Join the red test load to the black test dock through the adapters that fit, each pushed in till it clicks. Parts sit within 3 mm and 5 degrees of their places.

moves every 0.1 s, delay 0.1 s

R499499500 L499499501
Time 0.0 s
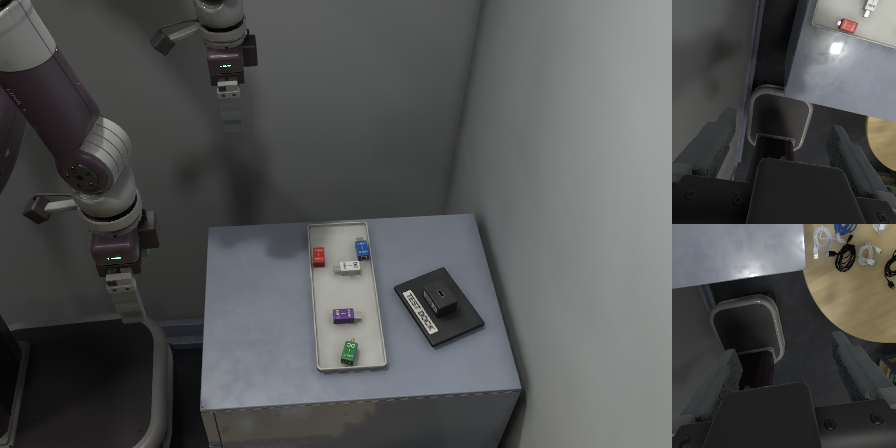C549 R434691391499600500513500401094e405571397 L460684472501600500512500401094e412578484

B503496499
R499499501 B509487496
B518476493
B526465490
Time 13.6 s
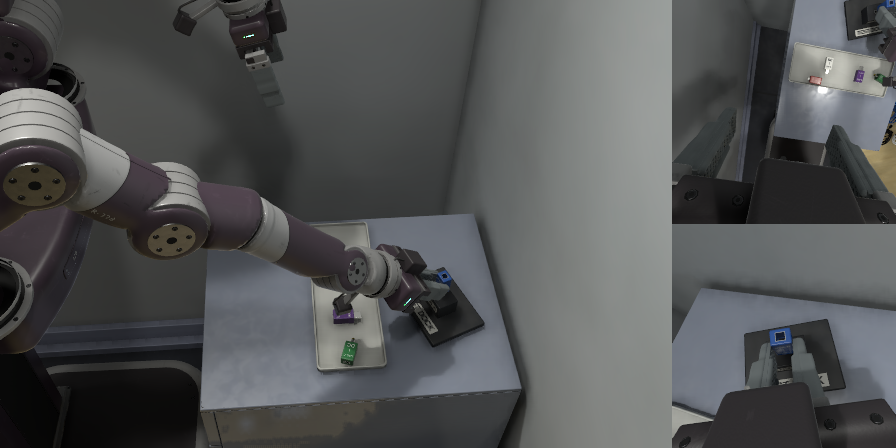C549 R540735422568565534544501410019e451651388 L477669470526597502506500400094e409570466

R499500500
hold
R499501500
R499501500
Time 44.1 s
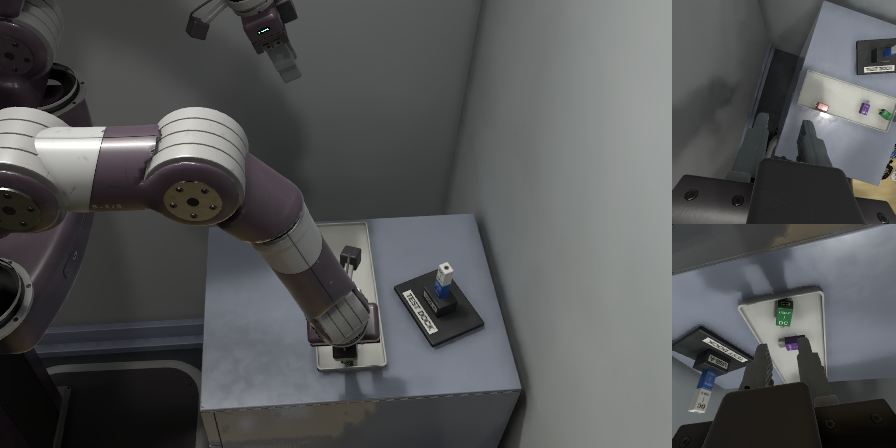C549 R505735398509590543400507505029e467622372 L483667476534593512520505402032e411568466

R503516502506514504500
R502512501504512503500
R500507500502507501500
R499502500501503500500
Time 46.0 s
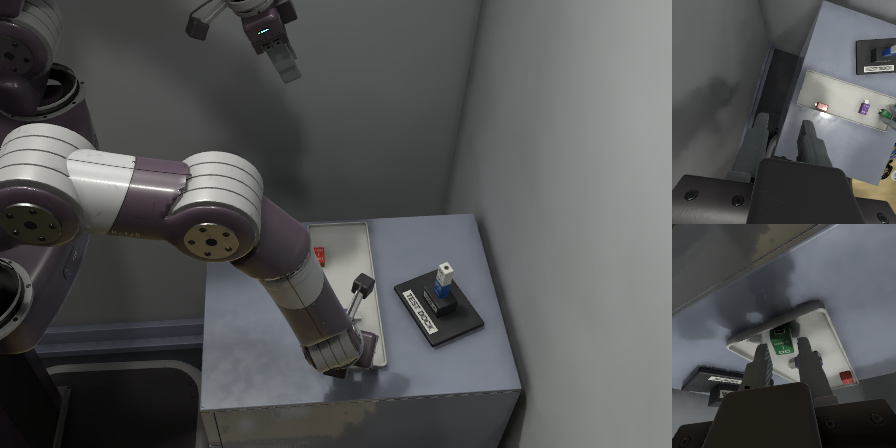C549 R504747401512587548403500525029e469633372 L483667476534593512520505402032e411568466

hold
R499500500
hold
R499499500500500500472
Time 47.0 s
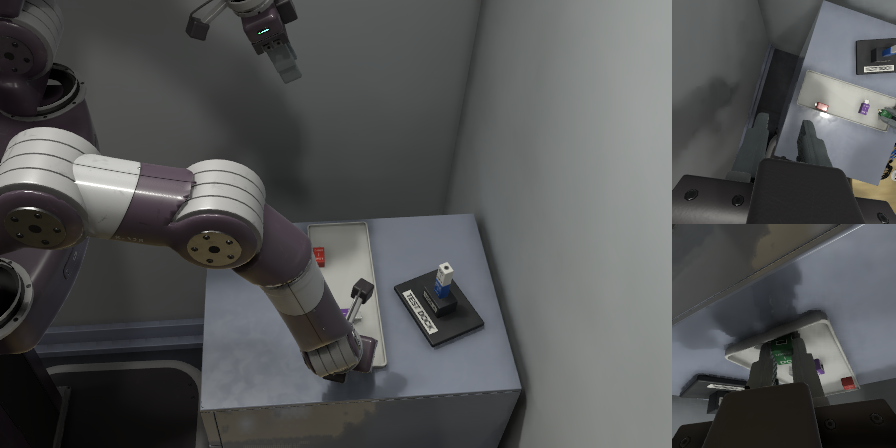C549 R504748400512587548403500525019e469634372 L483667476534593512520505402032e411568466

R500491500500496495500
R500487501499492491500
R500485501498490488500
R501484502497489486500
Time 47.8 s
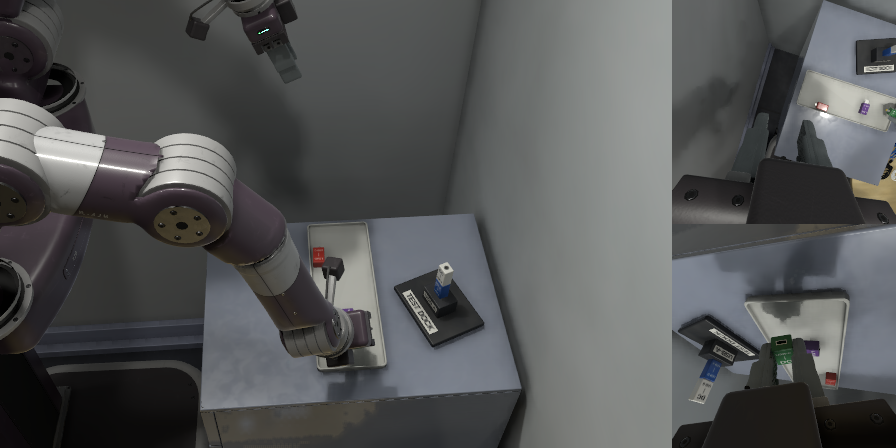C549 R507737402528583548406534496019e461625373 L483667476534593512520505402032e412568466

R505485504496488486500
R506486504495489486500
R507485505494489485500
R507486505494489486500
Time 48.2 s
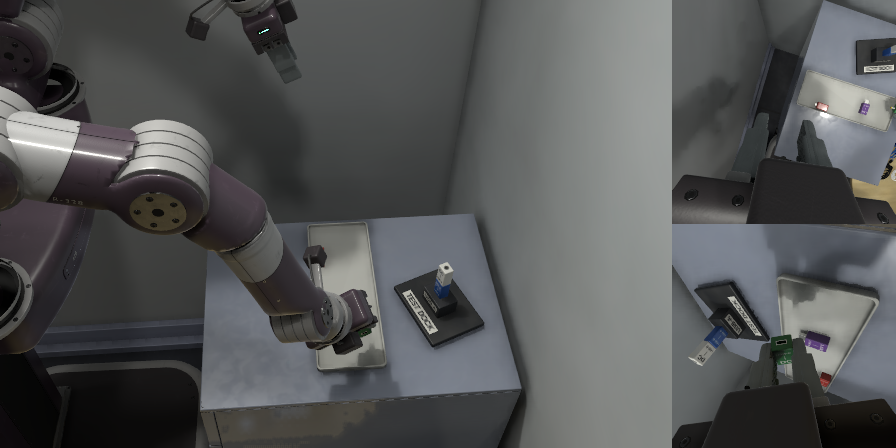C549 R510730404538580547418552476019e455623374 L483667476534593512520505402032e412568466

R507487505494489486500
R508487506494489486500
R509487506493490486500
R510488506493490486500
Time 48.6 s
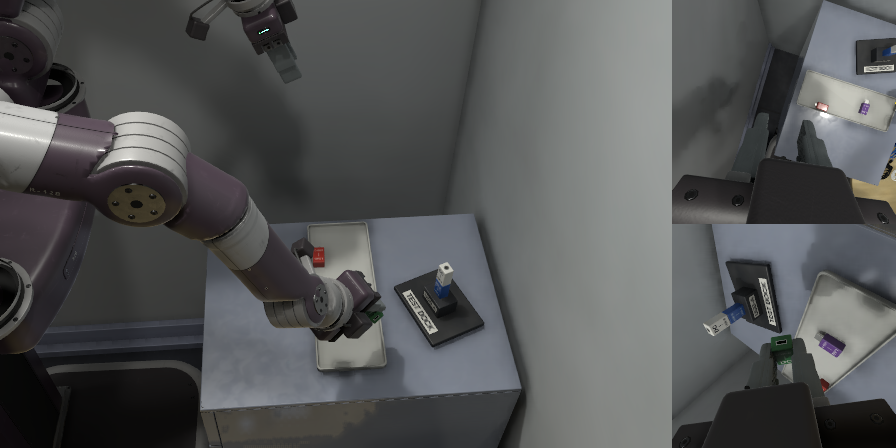C549 R514725406546576546436564458019e450622376 L483667476534593512520505402032e412568466

R509489507492490486500
R509489507492490487500
R510489507491490487500
R510490507491490487500
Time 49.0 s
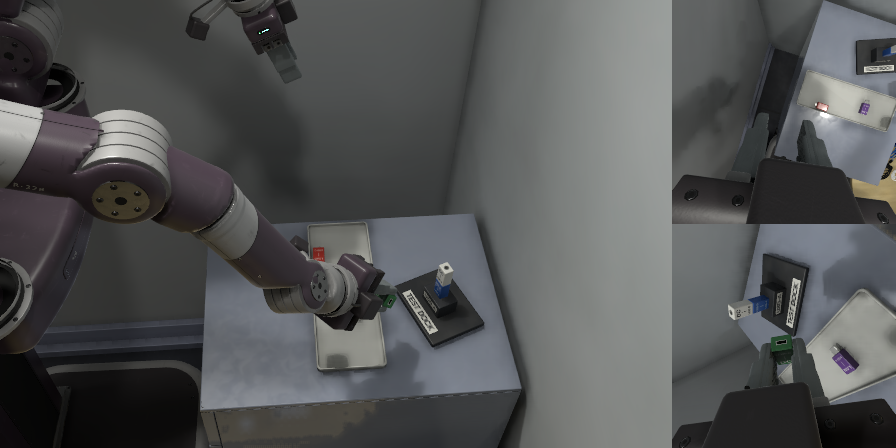C549 R519721409554572545458568441019e446623378 L483667476534593512520505402032e412568466

R511491507491490487500
R511490507491490486500e496505504
R511491508490491487500e499503505
R511492508490491487500e499504505 Le499501500
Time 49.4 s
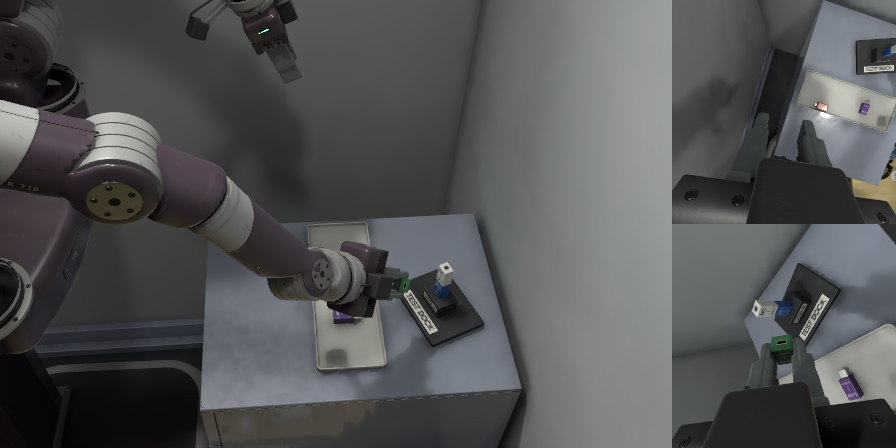C549 R524717412561567543481565426019e444626379 L483667476534593512520505402032e411568466

R511493507490491487500e498506505 Le500499500
R511493508489491487500e500506505
R512494508489492487500e499508505 Le500500500
R512495508489492488500e501508505
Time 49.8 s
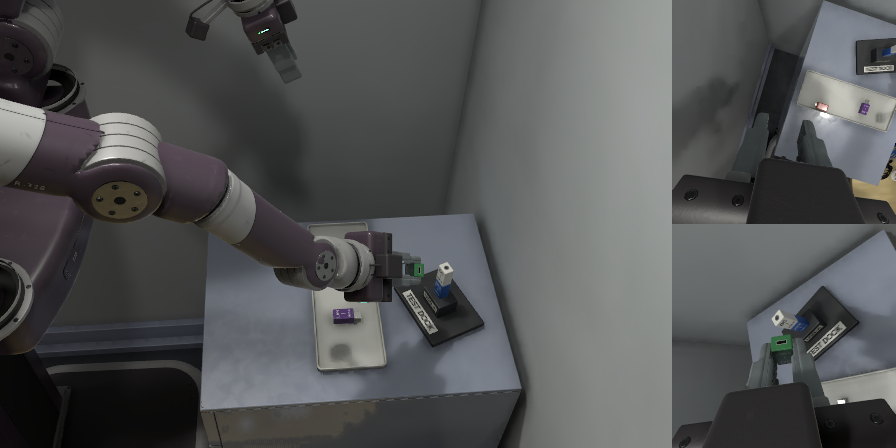C549 R529715416567562541504553415019e444628382 L483667476534593512520505402032e411568466

R512495508488492488500e500510505 Le500500500
R512496507488492488500
R512497508488492488500
R512499508487492488500e503512505
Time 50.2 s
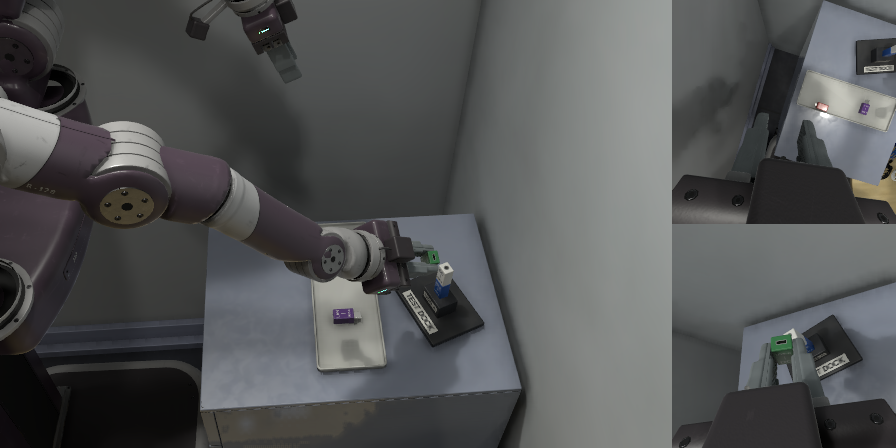C549 R535714419572557539523534409019e444634384 L483667476534593512520505402032e411568466

R512500507487492488500e503514505 Le501499500
R511502507487492489500e500518504 Le501498500
R509503506487493489500e502515504
R506504504489494491500e504510504
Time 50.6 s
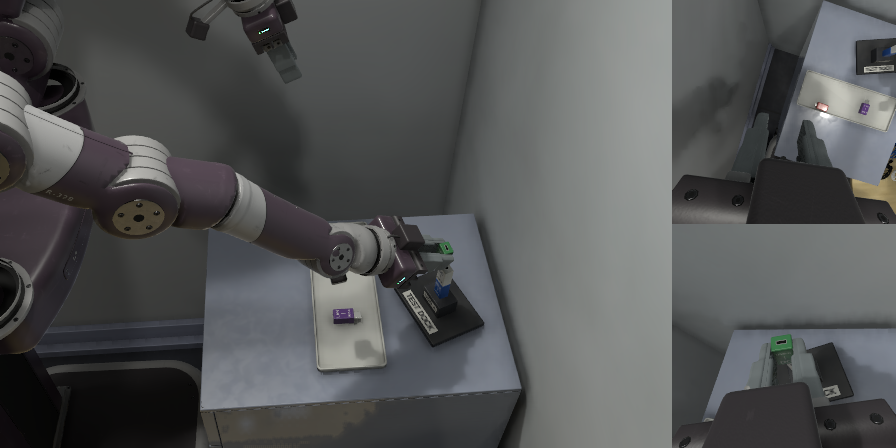C549 R541715423577552537538510408019e445640386 L483667476534593512520505402032e411568466

R504504502492495493500e503508502 Le499501500
R501502500495498496500e503504501
hold
hold
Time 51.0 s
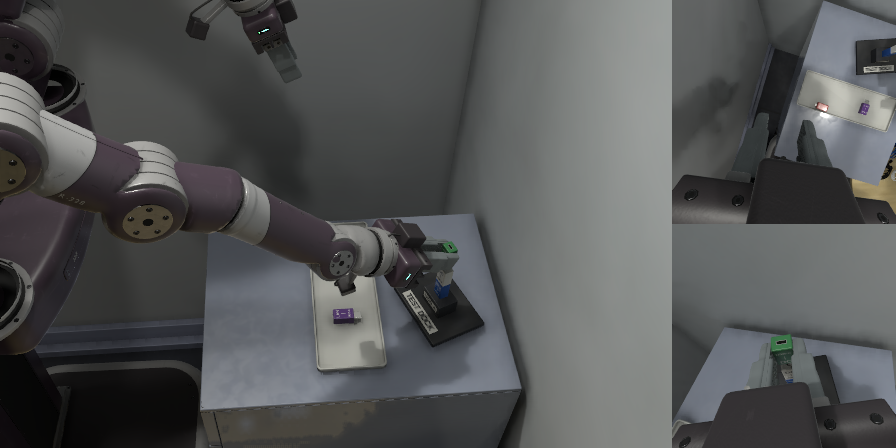C549 R542716423578551536542500409019e446642387 L483667476534593512520505402032e411568466

hold
R500501500
R500503500
R499502500
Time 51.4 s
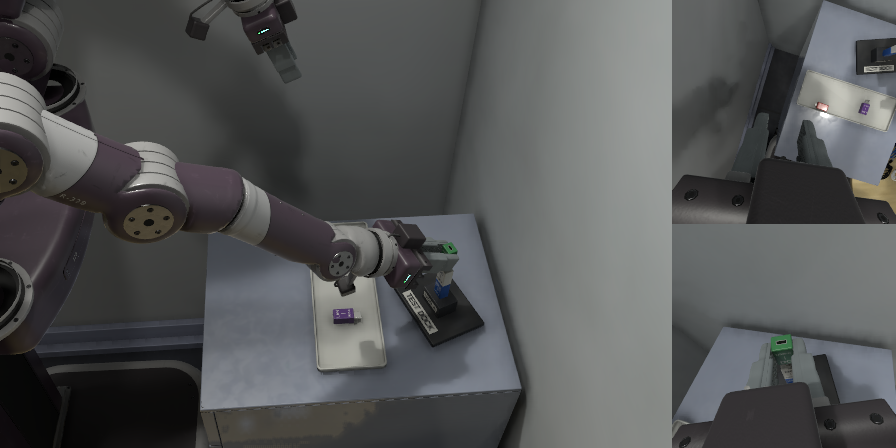C549 R542717423578551536542500409019e447643387 L483667476534593512520505402032e411568466

R499501500
R499501500
R499502500
R499502500
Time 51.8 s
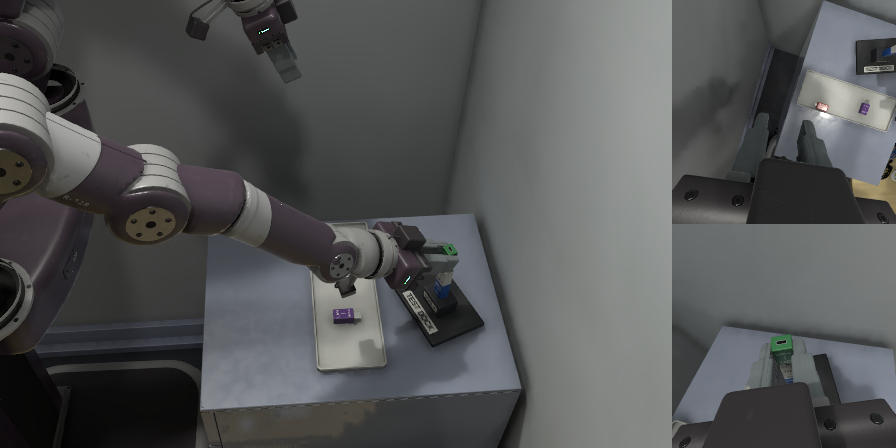C549 R542718423578551536542500409019e447643387 L483667476534593512520505402032e411568466

R499502499
hold
hold
hold
R499503499500499501500
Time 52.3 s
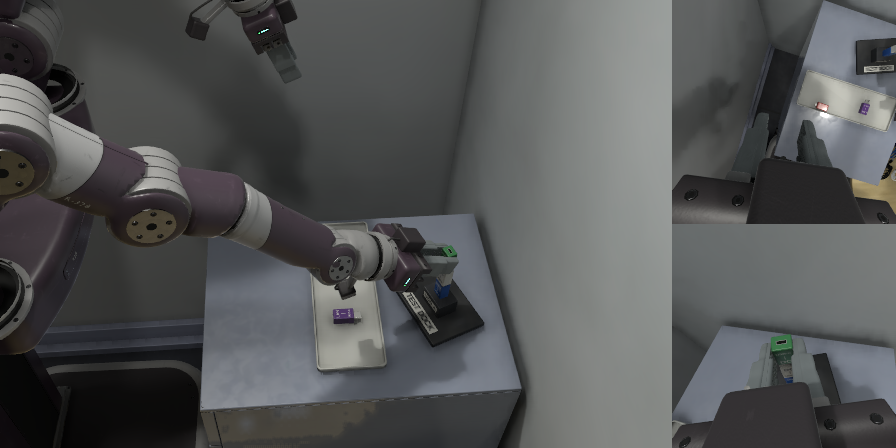C549 R542719423578550536542500409019e447644387 L483667476534593512520505402032e411568466

R498506499
R498507499499500501500
R498508499499500502500
R498510499
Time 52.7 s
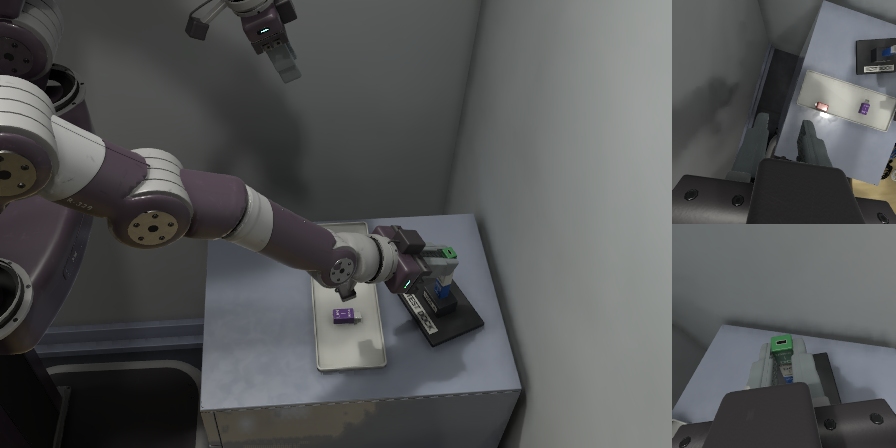C549 R542720423578550537543500410019e448645387 L483667476534593512520505402032e411568466

R498511499
R498509499499500502500
hold
R498506498
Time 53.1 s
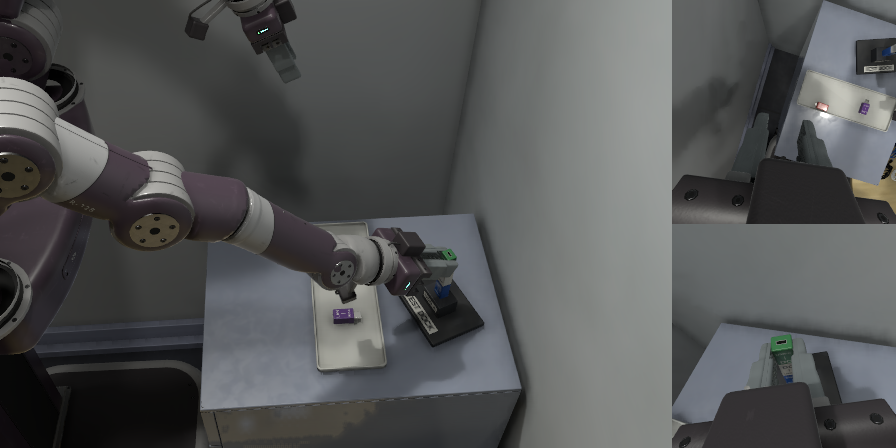C549 R542721423578550537543500410019e448646387 L483667476534593512520505402032e412568466

R498502498499500501500
R499499499
R499497499500501501500
R499496499
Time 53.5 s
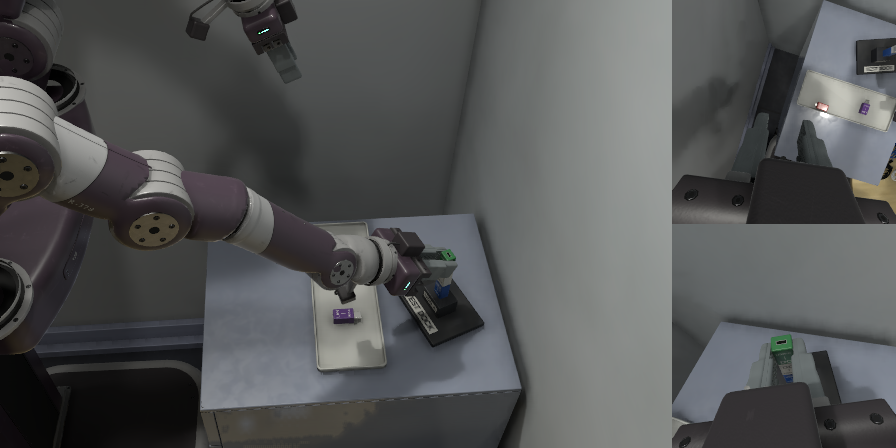C549 R542721423577551537543500410019e448645387 L483667476534593512520505402032e411568466

R499496499500500499500
hold
hold
R499499500500500500500
hold
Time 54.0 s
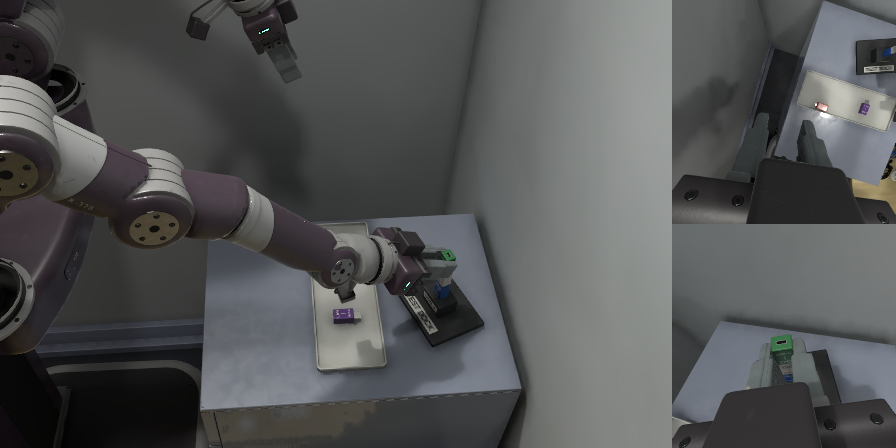C549 R542721423577552537543500410019e448645387 L483667476534593512520505402032e411568466

R498499499
hold
R499499499500500500515
R499499499500500500513
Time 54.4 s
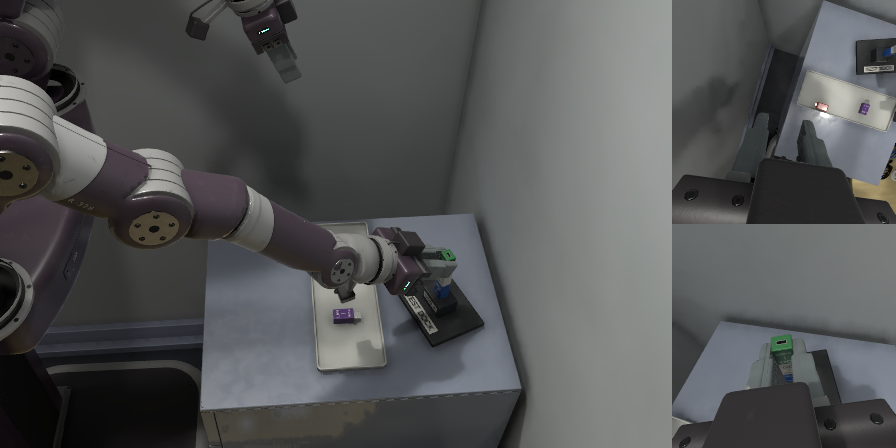C549 R542721423577551537543500410019e447645387 L483667476534593512520505402032e411568466

hold
hold
R496496499 L499502498500502501500
R490488495501501501500 L500508495501506502500
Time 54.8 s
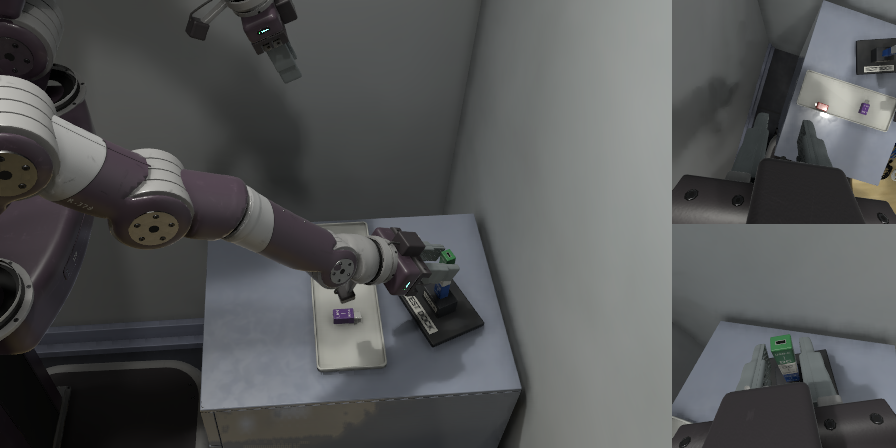C549 R542721423577552537543500410032e447644386 L483667476534593512520505402032e412568466

R484480490501503503500 L502515492502511502500
R478475485501505505500e485466494 L503521489502515503500e510502500
R475476479501506507500e488457493 L503524487503517504500e524510499
R475479473501506508500e491457491 L503525487503518505500e517505498
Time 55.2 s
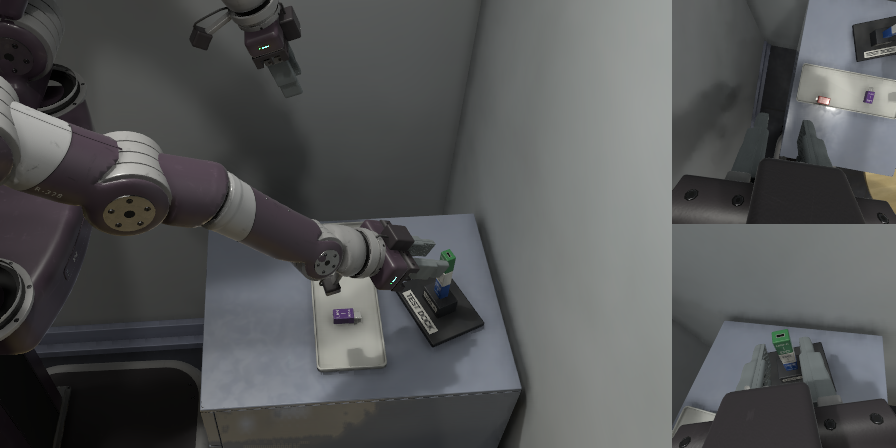C549 R534712418577555534538503408032e441630384 L484675472531595508501508400032e420571466

R477482469501506508500e492460489 L504526487503519505500e527511498
R478487466501506509500 L504527487503519504500
R480488464502506509500 L504526487502518504500
R480492462502506509500 L503525488502518504500
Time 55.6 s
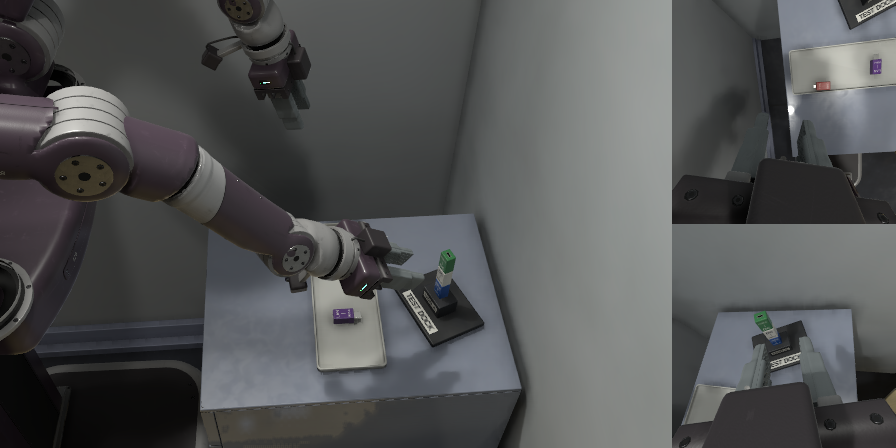C549 R524705404572563528529510405032e436614378 L486687467526596505472512405032e431577464

R481492461502507508500 L503525488503518504500
R482493460502507508500 L503526488503518504500
R483494460502506508500 L503526488502518504500
R483495460502506508500 L503526488502518504500
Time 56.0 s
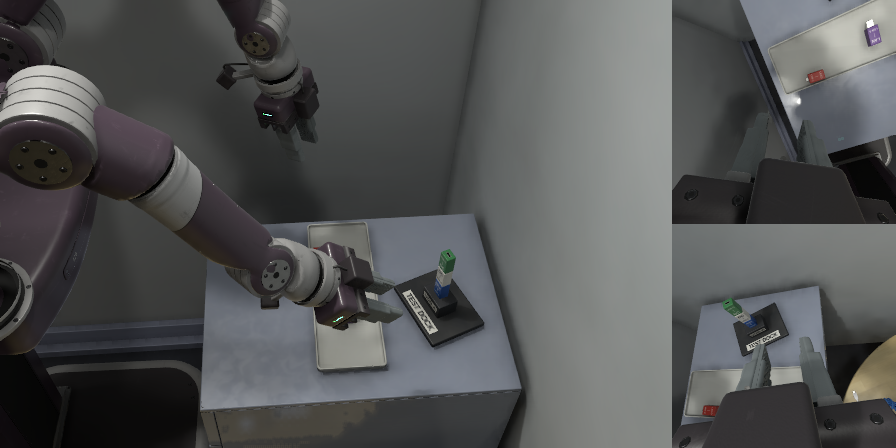C549 R516701387567570524518516403032e434604371 L488699461520598503446513417032e442585462

R484496460502507508500 L503526489503518504500
R485496462502507508500 L503526489503518504500
R486497467502506508500 L503526489503518504500
R489498475502505507500 L503526489502518504500
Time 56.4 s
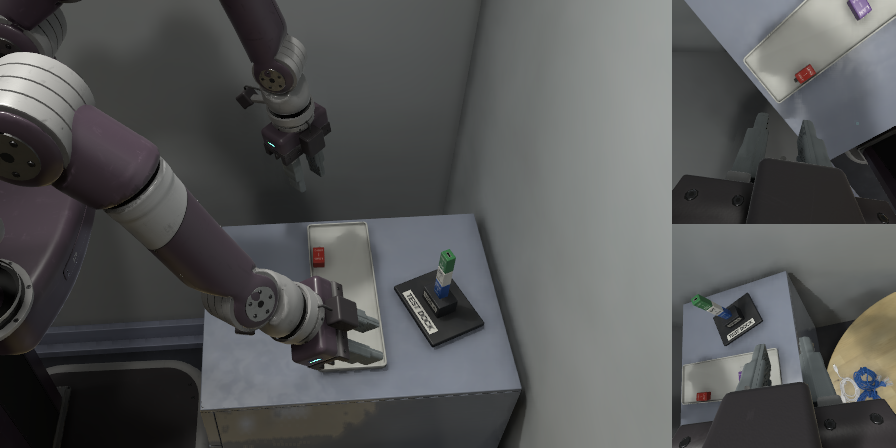C549 R509699371561577521506521402032e435596364 L490711456514599503425512435032e451594458

R493499483501504505500 L503526489502518504500
R496499492 L503526490503518504500
L503526491503518504500
R499499500 L503526491502518504500
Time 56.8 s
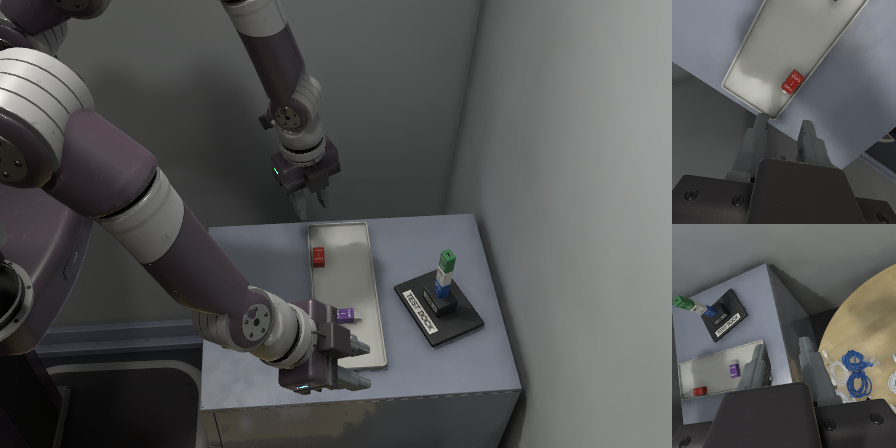C549 R507699365557580519501523403032e436594362 L492723451507600504409508459032e458606454

L502526492502518504500
L502525493503518504500
L501522495503517504500
L500517497502514503500
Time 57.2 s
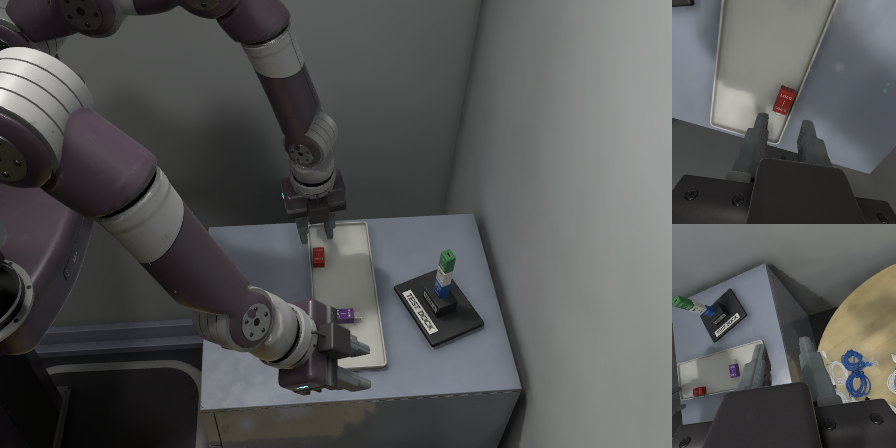C549 R507699365557580519501523403032e436594362 L493735448502600507401503486032e462617450

L499511499501510502500
hold
hold
hold
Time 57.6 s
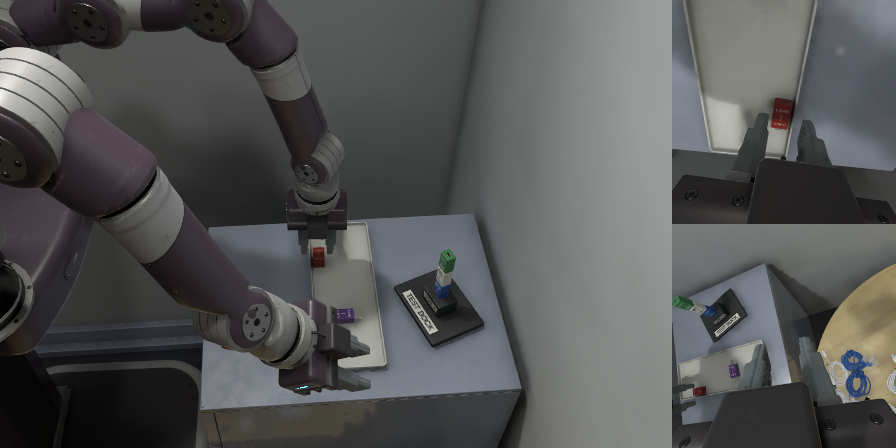C549 R507699365557580519501523403032e436594362 L493739447500600509400500498032e463620449

hold
L501504501
L502509501
L501511501
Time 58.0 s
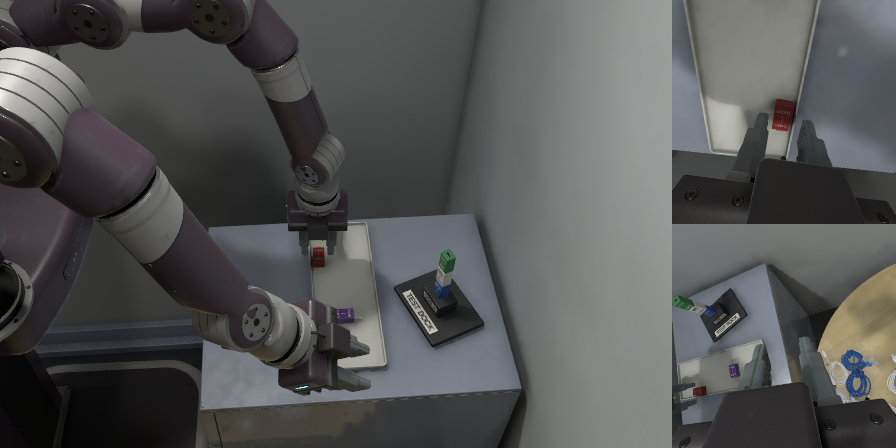C549 R507699365557580519501523403032e436594362 L494741447500600509400500498032e464622449

L500511500
L498511500
L499508500
hold
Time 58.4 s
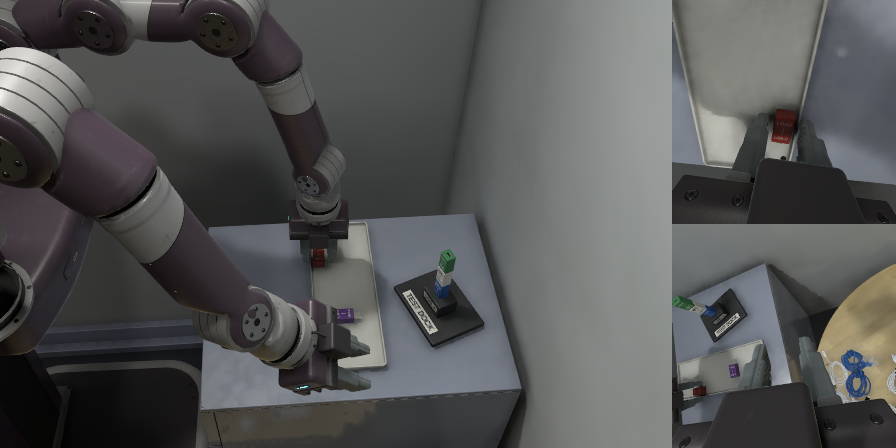C549 R507699365557580519501523403032e436594362 L494746447500600509400500498032e465626449

L499500501
L499499501500500500468
hold
hold
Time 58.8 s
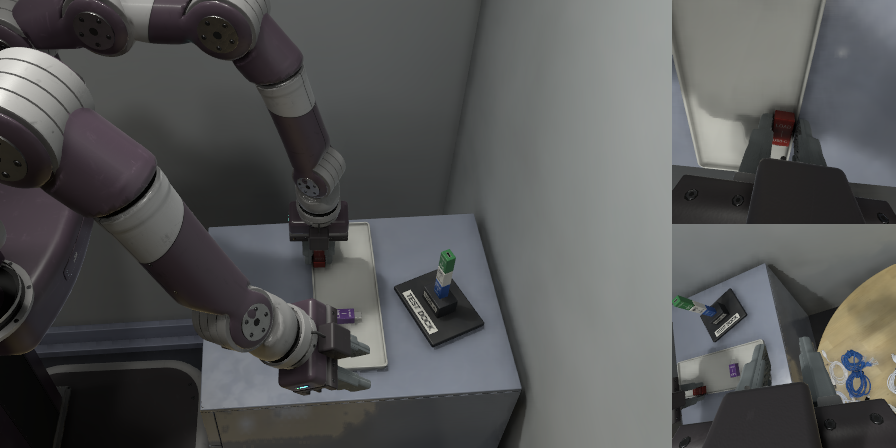C549 R507699365557580519501523403032e436594362 L494746447500600509400500498019e465626449

hold
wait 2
L499494500499498498500
L500488500497496497500
L501484499494493494500
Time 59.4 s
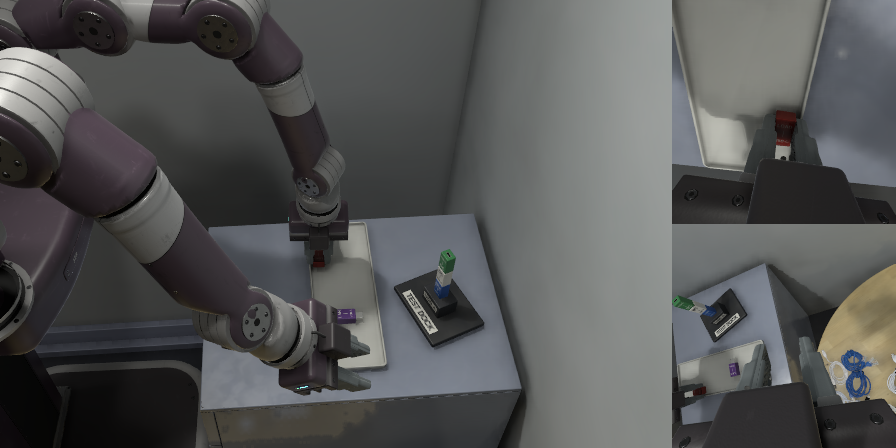C549 R507699365557580519501523403032e436594362 L494745447502600508400502496019e465624449

L502481498492490491500
L504480497491488490500
L506480496492488490500
L507482497494489490500
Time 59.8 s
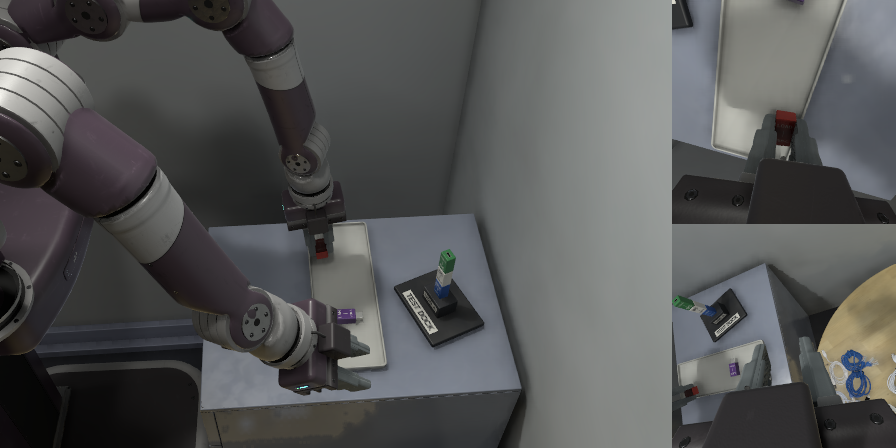C549 R507699365557580519501523403032e436594362 L496737446514599497403513479019e462615453

L506484498495489491500
L506484497494489491500
L505484496493489490500
L506484496494488489500
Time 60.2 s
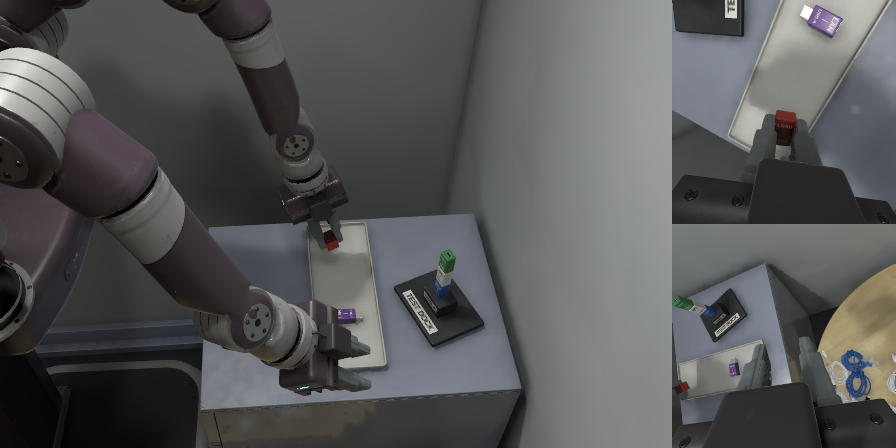C549 R507699365557580519501523403032e436594362 L500729444530595492411525462019e448614455

L508484495495487489500
L510485494495487489500
L511486493495487489500
L512486493495487488500
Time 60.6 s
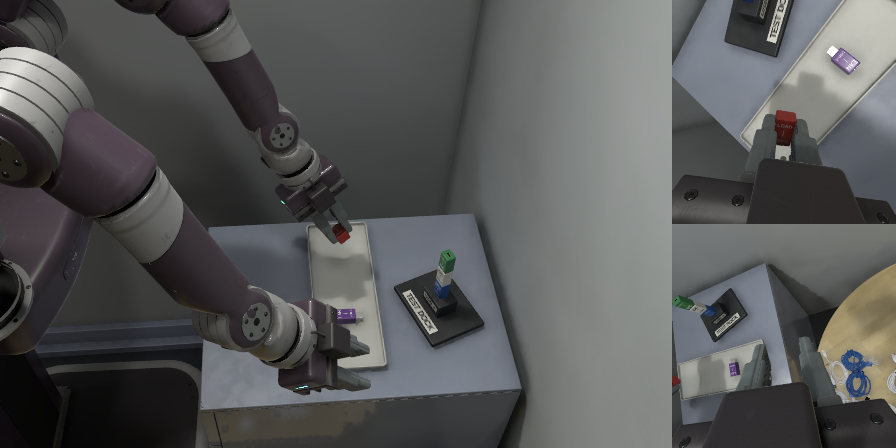C549 R507699365557580519501523403032e436594362 L504722442547588492425534443019e437615455

L513485493495487488500
L513486493495487488500
L513487493496488488500
L514487492496488488500
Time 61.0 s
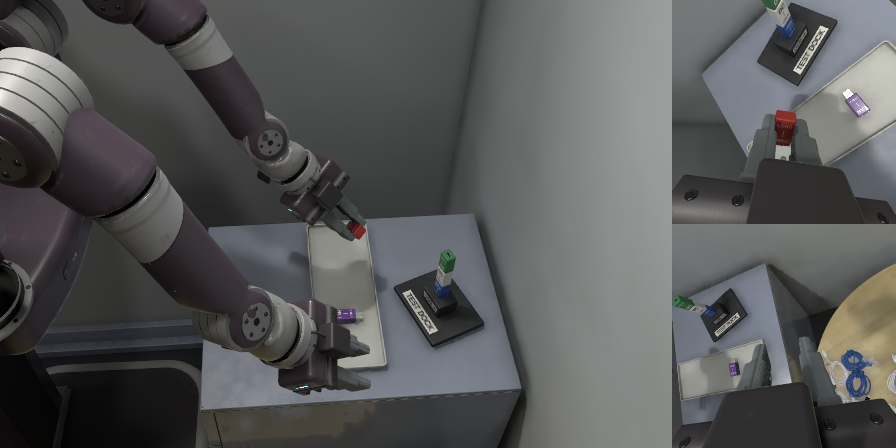C549 R507699365557580519501523403032e436594362 L510717438563578496445541427019e432618452

L515487492495487487500
L515488492495487487500
L515488492495488487500
Re501500500 L515489492495488487500e497516491
